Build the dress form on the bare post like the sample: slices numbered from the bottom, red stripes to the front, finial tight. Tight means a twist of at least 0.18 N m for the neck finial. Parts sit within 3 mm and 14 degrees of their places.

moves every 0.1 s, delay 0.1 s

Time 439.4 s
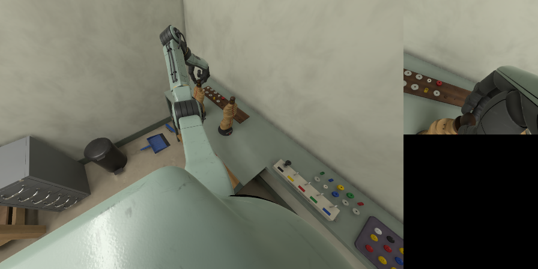C555 R495616424500600500597500524017t520537648i531573649m508573650r487551567e487587334 E555555

R501499499500515500500
R501499499500508500500
hold
hold
Rt501512497i499495499m500494498
R501499500500498501500t500503500i500499500m500499500
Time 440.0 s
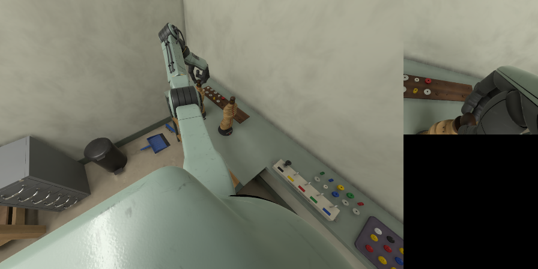C555 R495616424500600500600500510017t520537648i531573649m508573650r487551567e486579335 E555555

R501500500500492501500t500499500i500501500m500501500
R501500500500486500500
R500500499500483500500t500500499
R499500499500482500500i500501500m500501500
R499500499500482500500t499498500i500503500m500503500
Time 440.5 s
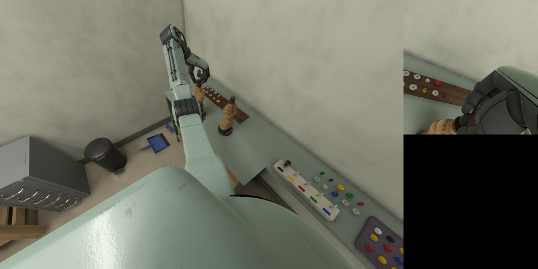C555 R495616424500600500594500534021t520534648i531575650m508575650r487551567e487593333 E555555

R500500500500479500500i500503500m500504500
R500501500500472500500
R500501500500466500500t499500500m500503500r500498504
R500500500500462500500i500501500m500501500r500497507
R501500499500459501500r500498509
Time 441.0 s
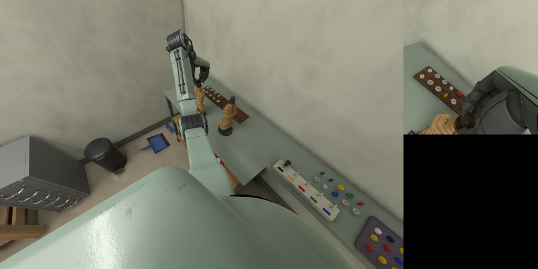C555 R495616424501600500561500579026t519533649i531578650m508579650r487549571e494608328 E555555

R500500499500457501500r500499507
R501500500500455501500r500500505
R501500500500455501500
R501499500500455501500
R501499500500456501500
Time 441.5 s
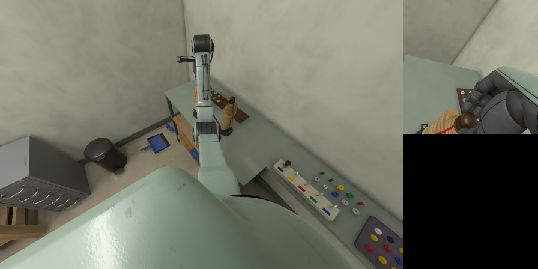C555 R495616423501600500482500598027t519533649i531579650m508579650r487549579e508612328 E555555

R501499501500457501500
R500500500500458502500
R500500500499462502500
R501499500499470501500
R500499500500476501500
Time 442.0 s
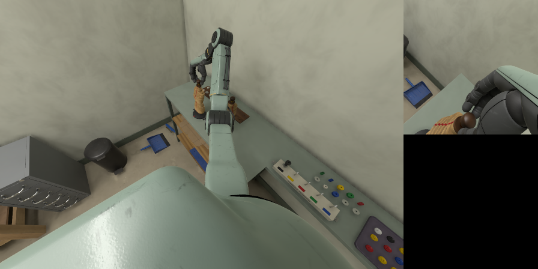C555 R495616424500600500421500561026t519533649i531579650m508579650r487549579e517599333 E555555

R500500499500478501500
R500500500500479500500
R500499500500484500500
R500499500500492500500
hold
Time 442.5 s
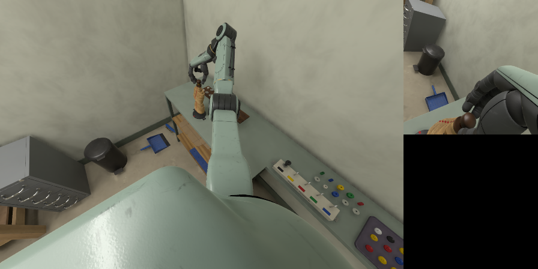C555 R495616424500600500405500533026t519533649i531579650m508579650r487549579e520585337 E555555

hold
Rt500502500i500499500m500497499
Rt500505500i500496500m500494499
Rm500495500
Rt501500500i500496500m500496500
Rt500499500i500495500m500501500
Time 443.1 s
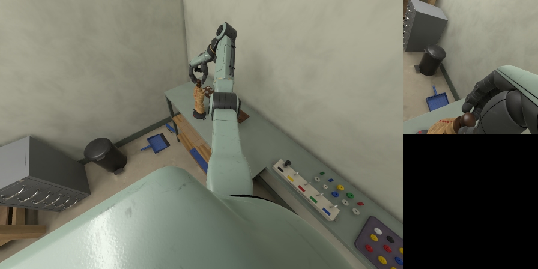C555 R495616424500600500406500533020t519536649i531575650m508575650r487549579e519585337 E555555

R499500500500502500500t500501500i499500500m500499500
R500500499500510500500t501509498i499498499m500496499r500500499
R501500499500518500500t502516496i499496498m500493497r500500496
R501500499500522501500t502513497m500494498
R500500500500522500500t502513496i499494498m499493497r500500496
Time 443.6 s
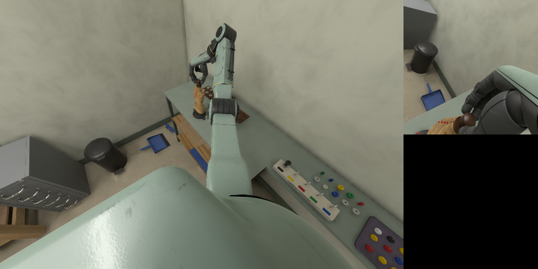C555 R495616424500600500413500550018t519537648i531574650m509574650r487549577e519596334 E555555

R500500500500526500500t502515496m499492497r500500497
R500500500500534500500t502517495i499493498r500500497
R500500500500539500500t502518494i499492497m500491496r500501497
R499500500499542500500r500501497
R500500500499544500500i498492498r500501497
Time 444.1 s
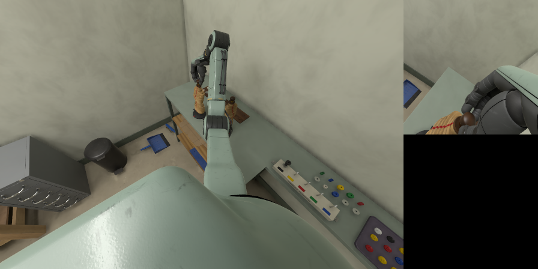C555 R496616424499600500458499591017t519538648i531574649m508574650r487549572e511611329 E555555

R500500500500545499500t502518495r500501497
R499500500500545499500
R500500500499545499500
R500500500499545499500r500501499
R500500500499544499500
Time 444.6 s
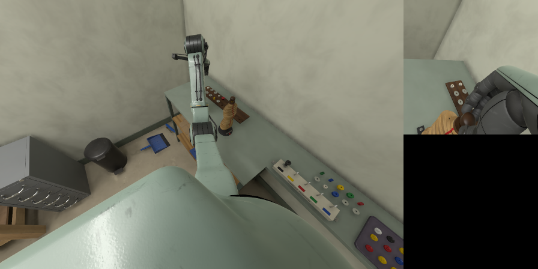C555 R495616424498600500541500591017t519537648i530574650m508573649r487551568e497611327 E555555

R500500500499540499500
R500500500499537499500
R500500500499532499500
R501500500500525499500
R501500500500520499500
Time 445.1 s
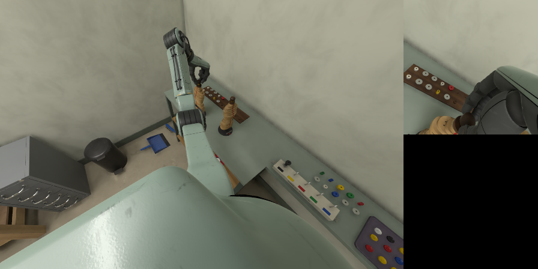C555 R495616424499600500590500544017t519537649i530574650m508573649r487551567e488596332 E555555

R501500500499517500500
R501500500499517500500t501517495i499493498m499493497
R501500500500517500500t502518494i499492497m499492497
R501500500500513500500t501517495i499493498m499493497
Rt502518495m500492497
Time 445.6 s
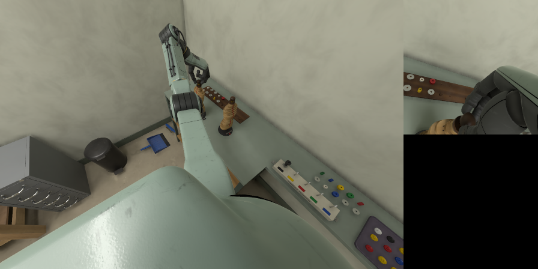C555 R495616424500600500599500512017t519537648i531573649m508573649r487551567e486579335 E555555

Ri499493498
Rt502518494
Rt502518495
Rt501509498i499497499m500496499
R501500499t500499500i499500500m499500500
R501500500500495500500i500501500m500501500
R500500500500487500500i500501500
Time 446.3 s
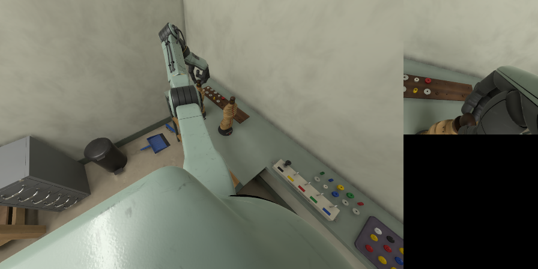C555 R495616424500600500599500510019t519535649i531574650m508574650r487551567e486580335 E555555

R500500499500483500500t500500499i500501500m500501500
R500500499500482500500t500499500i500502500m500502500
R500500500500482500500t500497500i500503500m500504500
R500501500500481500500m500503500
R499501500500475500500t500499500m500502500r500499503
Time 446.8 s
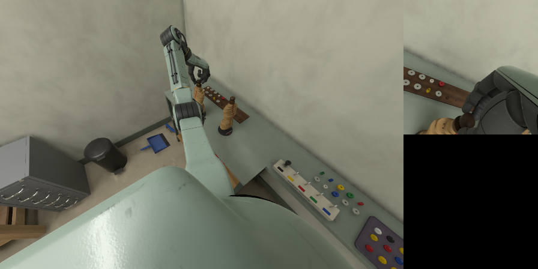C555 R495616424500600500591500541025t519533649i531577650m508577650r487551567e488597332 E555555

R500500499500469500500i500501500m500501500r500497507
R500500499500464500500m500501500r500497508
R501500500500460501500r500499507
R501500500500457501500r500500505
R501500500500456501500
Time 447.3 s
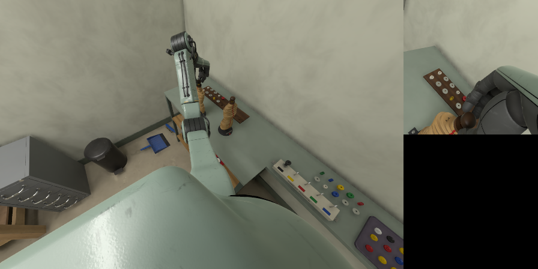C555 R495616424500600500546500589027t519532649i531579650m508579650r487548577e498611327 E555555

R500500500500455501500r500500502
R500499500500455501500
R500500500500455501500
R501500500500456501500
R502500500500458502500
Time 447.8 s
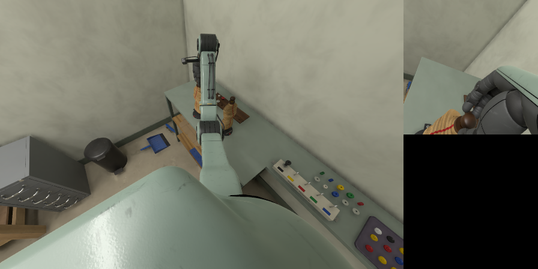C555 R495616424501600500464500593027t519532649i531579650m508579650r487548579e512609329 E555555

R501499500499460502500
R500499500499467501500
R500499500500474501500
R500500499500478501500
R501500499500479501500
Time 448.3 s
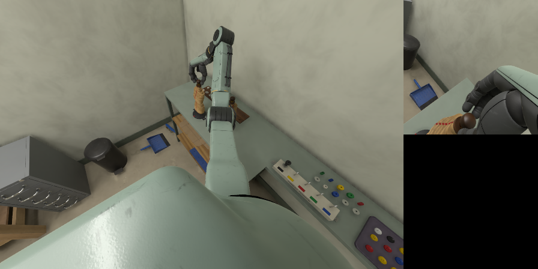C555 R495616424500600500415500553027t519532649i531579650m508579650r487548579e519594335 E555555

R500500500500481500500
R500499500500489500500
hold
hold
R499500500500500500500
